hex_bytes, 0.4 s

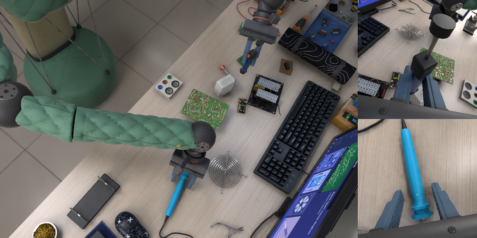R 81 1011 216, -18 89 -42, -92 0 39, 46. L 287 843 575, -26 55 -79, -96 -4 28, 18. Base. Camera 1036, 6 92 39, 100 -7 0

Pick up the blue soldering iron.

7FE7FC8507FB8017FEF187FF8007FD800800800FEE800800800
